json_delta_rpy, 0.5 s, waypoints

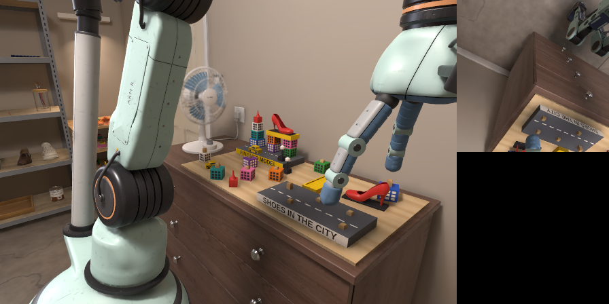R 117 -409 1156, 0 0 -100, 0 100 0, 142, tips 0 -82 147, 71 41 147, -71 41 147. Base. Camera -178 -497 1275, 58 76 -30, 79 -61 -1

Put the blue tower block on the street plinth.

{"arm": {"position": {"x": -0.6, "y": 0.0, "z": 0.1}}, "base": {"forward": 6.7, "left": -15.5, "turn_left": 0.3}}
